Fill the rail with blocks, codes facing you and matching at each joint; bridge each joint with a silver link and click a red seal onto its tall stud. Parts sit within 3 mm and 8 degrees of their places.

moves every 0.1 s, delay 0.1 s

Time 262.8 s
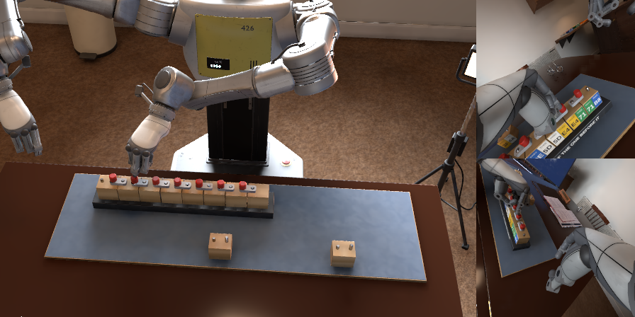C546 R379731481500600500559500419016t516528623i517574624m506547580r489543571e351677586 L439749478480595476534530589000t522453587i519449634m507453580r489457572e541681495

hold
L501516500
L501515500
L501505500e497498501
L507495499502498499500e502490503
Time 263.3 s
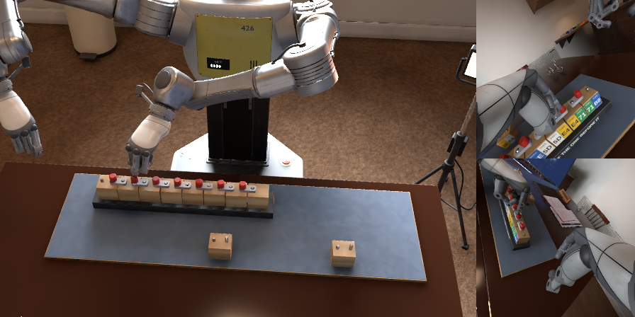C546 R379731481500600500559500419016t516528623i517574624m506547580r489543571e351678586 L439748478480595476534529589000t522453587i519448634m507453580r489457572e542681495

L539490497501487499500i500499500e520485502
L570488498500478500500e537483502
L567491500500480500500i500501500e533488502
L547496499500485499500i500502500e521492502
L534499498500488499500
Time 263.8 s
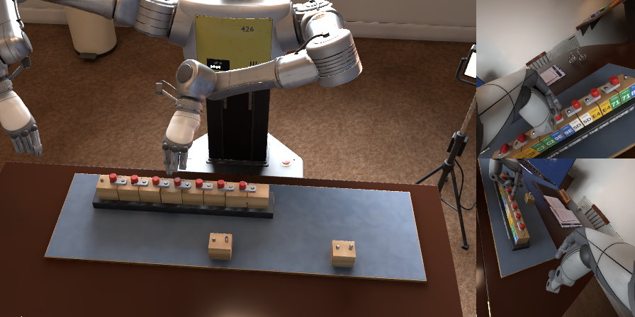C546 R379731481500600500559500419016t516528623i517574624m506547580r489543571e351678586 L463745476486595474510528596000t522453587i518447635m507453580r489457572e554674496

L531500499500489499500i500501500
L533499499500489499500
L534499499500489499500e515496502
L534499499500490499500e515495503
L533499499500490499500e515497503
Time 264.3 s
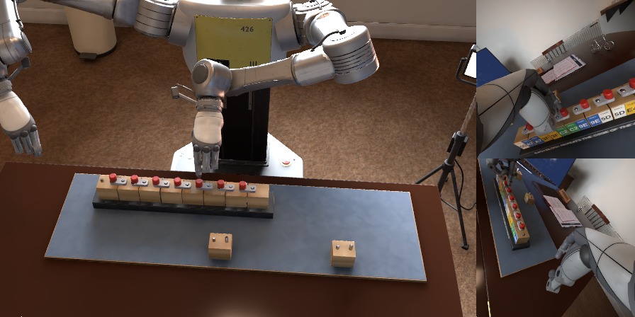C546 R379731480500600500559500419016t516528623i517574624m506547580r489543571e351678586 L480745475492596472491528596000t522453587i519449634m507453580r489457572e563673497

L532500499500489499500e515498502
L532500499501489500500e516499503
L532499499500490500500e517499503
L532500499500490499500e516500503
L528503499500491499500e513501502
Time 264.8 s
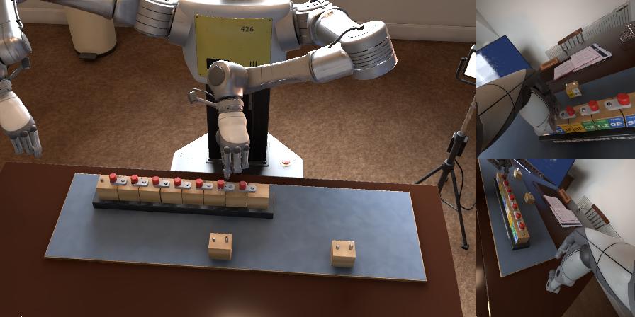C546 R379731480500600500559500419016t516528623i517574624m506547580r489543571e351678586 L498745474498596471474528592000t522453587i519449634m507453580r489457572e573671499

L523506499500492500500
L513509500
L505512501
L501515501
L501519501
